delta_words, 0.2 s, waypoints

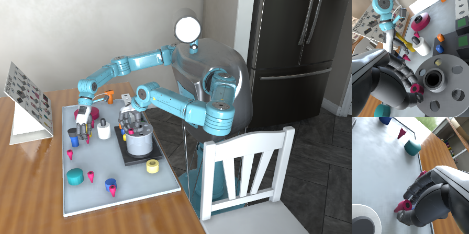R -404 751 1177, 0 100 0, -20 0 -98, 24, tips 15 26 125, 22 65 126, 4 64 126. L -183 652 1077, -2 100 1, 85 2 -52, 22, tips 15 -28 124, 22 -65 125, 4 -65 126. Base. Camera 804, 0 49 87, 100 0 0

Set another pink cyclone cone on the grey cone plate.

R down 1 close 6t500504500i500497500m500498500 L left 18 up 17 near 7 ccw 1 open 22t500513500i500487500m500486500 B500500500
